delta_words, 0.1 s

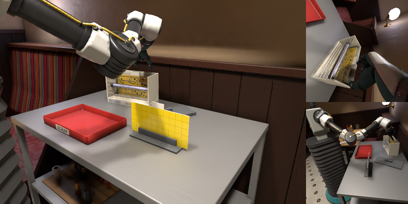R -47 165 1007, 26 87 42, -81 -5 59, 41, tips 15 8 124, 15 85 126, 6 44 74, -10 41 66, -21 39 60. Base. Camera 367, -1 32 95, 100 2 0

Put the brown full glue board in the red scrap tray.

R left 32 up 1 away 46 tipaway 5 ccw 5 tipright 5 open 1t500500500i500501500m500500500r500500500l500500500 B500500500
